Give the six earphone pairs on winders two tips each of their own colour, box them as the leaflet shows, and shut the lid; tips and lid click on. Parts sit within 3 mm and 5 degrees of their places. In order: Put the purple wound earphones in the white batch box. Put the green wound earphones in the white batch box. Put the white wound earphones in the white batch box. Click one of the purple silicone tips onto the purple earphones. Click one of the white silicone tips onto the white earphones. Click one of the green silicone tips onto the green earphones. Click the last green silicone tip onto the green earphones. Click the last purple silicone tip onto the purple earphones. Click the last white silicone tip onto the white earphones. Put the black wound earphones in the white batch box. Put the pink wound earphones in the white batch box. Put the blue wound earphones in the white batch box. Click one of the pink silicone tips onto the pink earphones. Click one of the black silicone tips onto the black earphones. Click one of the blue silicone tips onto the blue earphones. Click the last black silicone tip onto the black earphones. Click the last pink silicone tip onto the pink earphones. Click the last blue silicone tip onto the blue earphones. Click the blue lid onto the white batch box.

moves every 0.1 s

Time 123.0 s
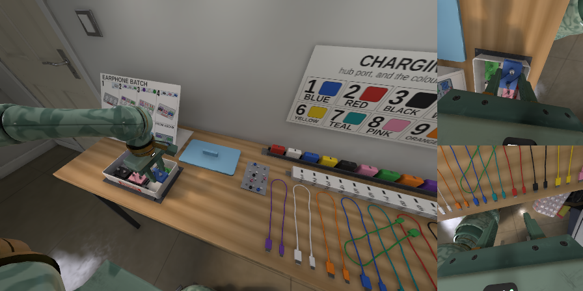C545 R619586236500600500594500466056e622547165 L446607321501600500461500408035e380541296

L480506500500494501500
L492503500
hold
hold
L500508499
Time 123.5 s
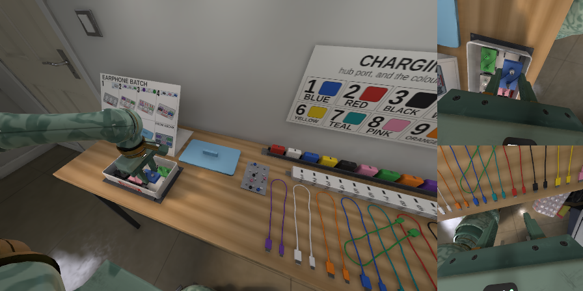C545 R619586236500600500594500466056e622547165 L441609321500600500466500406035e377542292

L500517499
L500520500
L500519500500501499500
L500516499
L500512499
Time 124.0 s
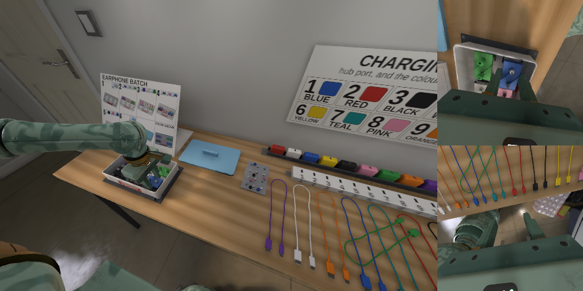C545 R619586236500600500594500466056e622547165 L441619321500600500465500406035e378544293

L500508500
L499505500
L499504500
L500503499
hold
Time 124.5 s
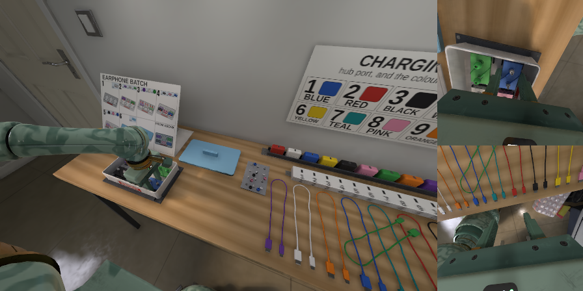C545 R619586236500600500594500466056e622547165 L441622321500600500465500406035e379545294

hold
hold
L499500500500500500510
L500500500500500500505
hold
hold
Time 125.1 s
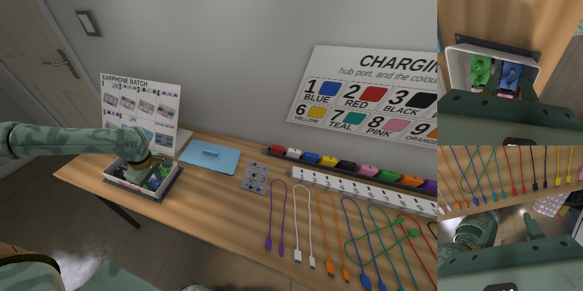C545 R619586236500600500594500466056e622547165 L441622321500600500465500406040e379545294

L499494500
L499485500
L504474500500498500500
L511465501500494500500
L523469501500489501500e512489517
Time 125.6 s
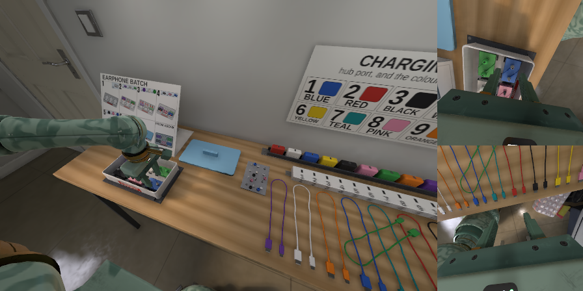C545 R619586236500600500594500466056e622547165 L443612322501600500469500405040e378542294

L538482503500485500500e527487532
L548493504500483500482
L551498504500482500500
L551499503500481499500
L551499502500481499500
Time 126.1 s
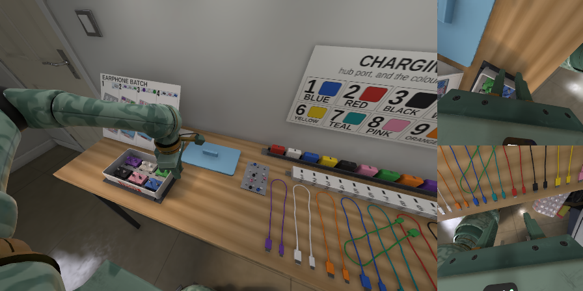C545 R619587236500600500594500466056e622547165 L468607324500600500502500400022e399537313

L551499502500482499500
L551499503500482499500
L551500504500481499500
L550500503500482499500
L550500503500482499500
